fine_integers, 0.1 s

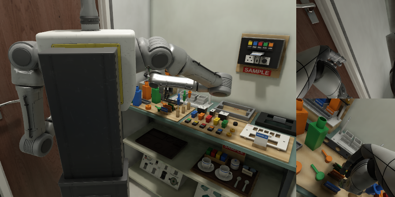R 463 -332 120, 0 1 -100, 75 -67 0, 10, tips 16 37 134, 26 64 135, 6 64 135, -10 43 72. L 204 317 441, -28 33 90, 0 -94 35, 104, tips 9 10 133, 25 -112 135, 6 -113 135, -11 -113 131. Base. Camera -701 -161 612, 92 -5 -39, -6 -100 0
46299,-33156,12020,-28648,-12803,-94,1043,1643,3749,13375,2562,6407,13546,642,6417,13528,-1029,4332,7163,20406,31737,44127,4359,-5414,-30082,10370,876,998,13307,2487,-11238,13487,648,-11262,13530,-1136,-11319,13131,0,0,0

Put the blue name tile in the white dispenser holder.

45818,-32964,10115,-28667,-12818,-38,1092,1655,3726,13380,2564,6401,13547,637,6484,13514,-1027,4332,7174,20415,31735,44122,4357,-5414,-30083,10370,876,998,13307,2487,-11238,13487,648,-11262,13530,-1136,-11319,13131,-1,1,3
